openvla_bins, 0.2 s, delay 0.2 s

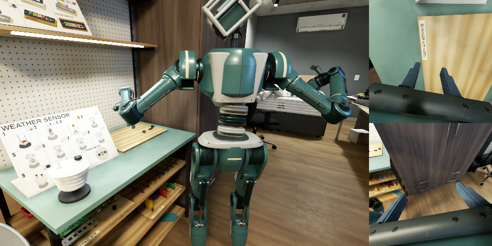R 698 -201 1165, -52 29 80, 69 -41 60, 110. L -327 15 1142, 5 93 36, -70 -23 68, 45. Base. Camera 504, 1 -95 -31

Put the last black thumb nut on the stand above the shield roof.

128 128 128 128 128 128 255 137 121 164 127 134 132 105 128 128 128
